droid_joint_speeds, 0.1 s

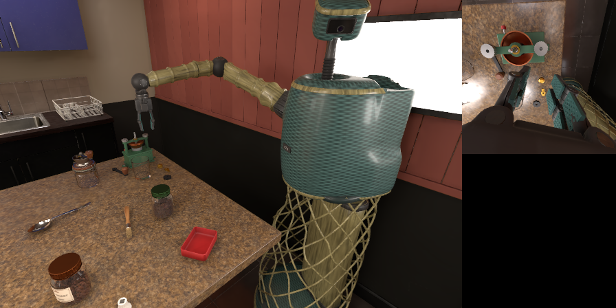R joints 130 61 47 90 109 83 107, 756 -522 221, 0 1 -100, -100 -7 0, 43. Torso joints 807. Base. Camera 730 838 637, -29 -86 -41, -95 32 0

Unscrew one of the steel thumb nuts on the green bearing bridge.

[-0.06, -0.05, -0.16, -0.33, 0.07, -0.07, 1.58, 0.62, 0.011, 0.000, 0.000, 0.00]
